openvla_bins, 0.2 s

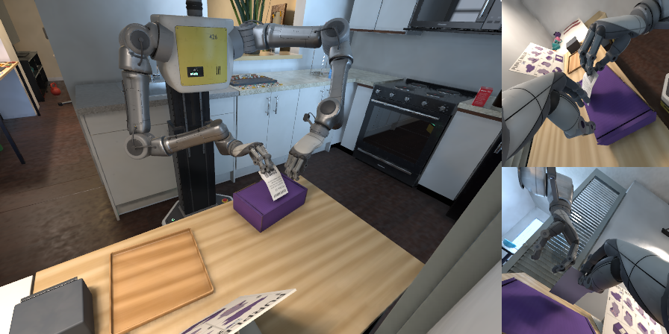R 59 8 802, 54 80 -28, 37 -52 -77, 0, tips 18 46 134, 24 58 135, 6 59 135, -11 54 131. L 164 17 821, -4 85 53, 75 -32 57, 41, tips 14 -22 134, 25 -79 136, 7 -79 135, -11 -80 131. Base. Camera 1397, 5 -84 -53

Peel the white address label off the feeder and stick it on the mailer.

127 129 128 128 128 128 1 128 128 128 128 128 128 128 128 128 128 128 128 127 128 128 128 128 128 99 128 128 128 128 128 128 128 128 128 128 128 128 128 128 128
